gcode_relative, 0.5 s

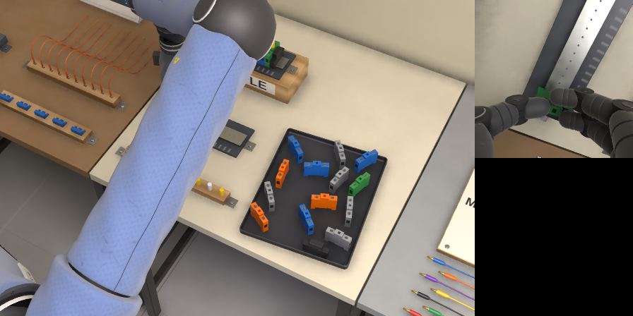R 702 226 872, -2 -3 -100, -78 -62 4, 4, tips 0 -16 159, 15 4 157, -15 17 161. Base. Camera 27 -706 2181, 40 44 -80, 72 -69 -2

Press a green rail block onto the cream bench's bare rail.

G91 G1 X0.2 Y0.1 Z-5.5 A0.0 B0.0 C0.0 S0.0
M100 (thumb) 0.0 0.4 -0.3
M100 (middle) 0.0 1.7 1.9
